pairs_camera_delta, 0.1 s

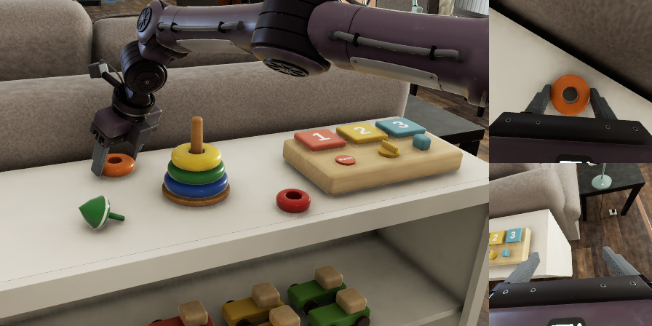R 660 -219 1061, -42 41 81, 88 -4 47, 110. L -233 -3 1033, -35 71 61, 63 -30 72, 66. Camera 462, 5 -91 -42

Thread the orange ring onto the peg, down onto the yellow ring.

R: position x=+0 y=+0 z=+0 rotation rx=+0.1 ry=+0.0 rz=+0.0 | L: position x=+0 y=-4 z=-2 grip=-10
